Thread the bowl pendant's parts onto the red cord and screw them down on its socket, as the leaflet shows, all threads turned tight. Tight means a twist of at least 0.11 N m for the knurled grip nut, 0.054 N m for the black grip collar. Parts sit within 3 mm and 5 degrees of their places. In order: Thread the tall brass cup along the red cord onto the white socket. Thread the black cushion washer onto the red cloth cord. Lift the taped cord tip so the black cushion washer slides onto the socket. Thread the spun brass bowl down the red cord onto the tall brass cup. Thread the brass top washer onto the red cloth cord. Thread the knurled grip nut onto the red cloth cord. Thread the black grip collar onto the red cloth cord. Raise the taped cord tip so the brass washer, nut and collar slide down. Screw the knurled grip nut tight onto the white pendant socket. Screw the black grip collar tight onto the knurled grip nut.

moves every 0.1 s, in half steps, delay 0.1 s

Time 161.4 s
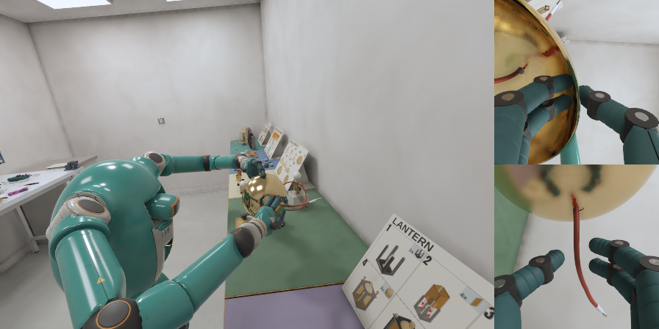C518 R522594416555506584499400508023t500479646i512520647m488520647e444584308 L508575440537500407500400500001t500507644i512489646m488488646e435589547

R502500502500496500500
R500500500
Rt500505500i500495500m500496500
Rt500506500m500495500
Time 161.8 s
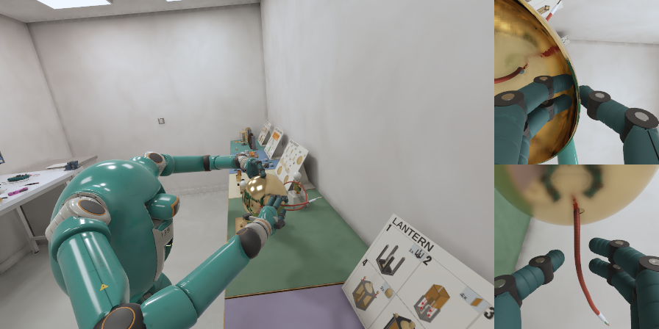C518 R522594417550506586498400508023t500479646i512520647m488520647e445588310 L508575440537500407500400500001t500507644i512489646m488488646e435589547

Ri500495500m500495500
Rt500506500i500494500m500495500
Rt500506500i500495500m500495500
Rt500506500i500494500m500495500
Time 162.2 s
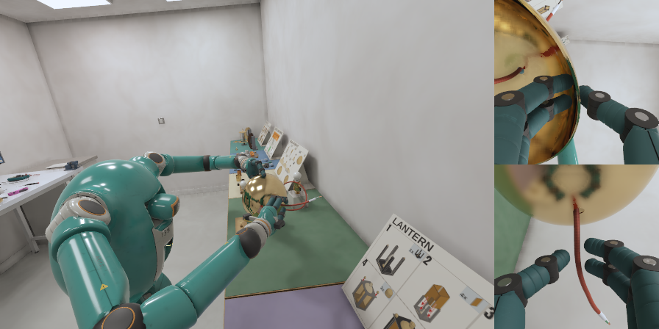C518 R522594417550506586498400508012t500485646i512515647m488515647e445587310 L508575440537500407500400500001t500507644i512489646m488488646e435589547

Rt500506500i500494500m500495500
Rt500506500i500494500m500494500
Rt500507499i500493499m500494499
Rt500503499i500492499m500493499
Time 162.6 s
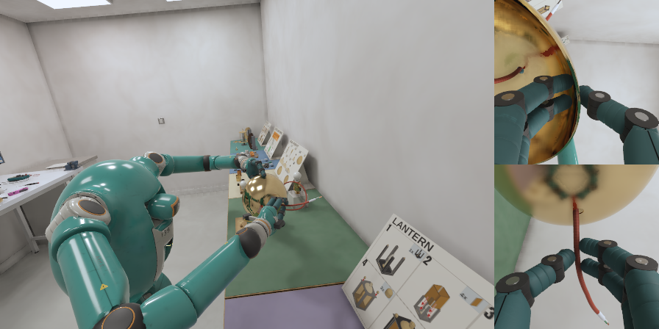C518 R522594417550506586498400508003t500490647i512510648m488511648e445587310 L508575440537500407500400500001t500507644i512489646m488488646e435589547

Ri500494498m500492498
Ri500496498
Rm500491498
Rt500505498i500495498m500496498
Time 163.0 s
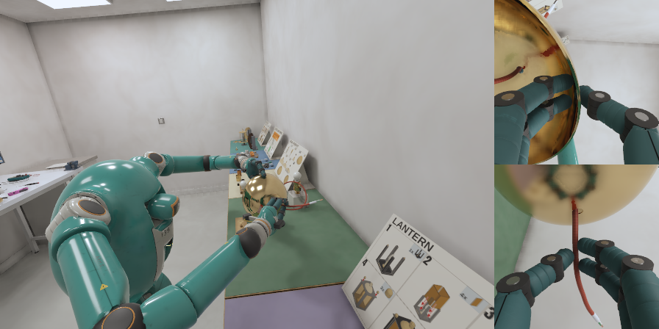C518 R522594417550506586498400508003t500489647i512509648m488509648e445587310 L508575440537500407500400500002t500507644i512489646m488488646e435589547

Rt500509496i500492497m500494497
Rt500511496i500491497m500493497
Rm500492497
Rt500510496
